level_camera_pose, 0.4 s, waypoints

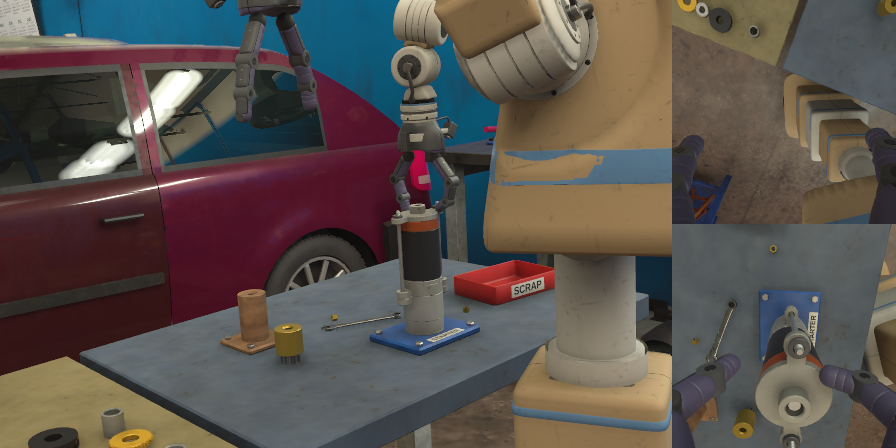R 129 256 1366, 1 100 1, 65 0 -76, 61, tips 0 -43 145, 0 34 133. L -67 43 930, 0 100 0, 43 0 90, 126, tips 0 75 146, 0 -74 147. Base. Camera 470, -1 19 98, 100 7 0
R532564592501600501565500424061t500500500i500500500 L483511482500600500543500590126t500500500i500500500 B500500500

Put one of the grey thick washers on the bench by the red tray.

R521557578500600500565500424045t500515485
